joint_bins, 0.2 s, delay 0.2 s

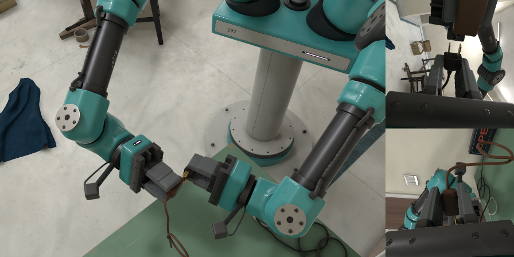R joints 0 66 50 78 68 -43, 834 -34 961, 26 96 -1, 26 -8 -96, 24. L joints -1 68 56 78 80 129, 760 -14 931, 1 -100 8, -29 8 95, 21. Camera 1079 133 1546, -53 -25 -81, -43 90 0

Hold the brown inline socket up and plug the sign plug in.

128 128 128 128 128 128 0 128 128 126 128 128 130 0
